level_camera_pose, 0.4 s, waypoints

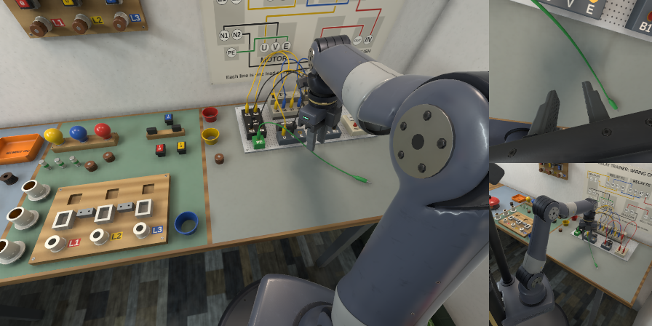R 194 440 415, 11 99 -12, 75 0 66, 34. Base. Head 20 52. Camera 545, 0 79 61, 100 0 0
R548610354511599488575500566034 B500500500 E500500

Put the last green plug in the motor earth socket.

R565615348547582468557499582034
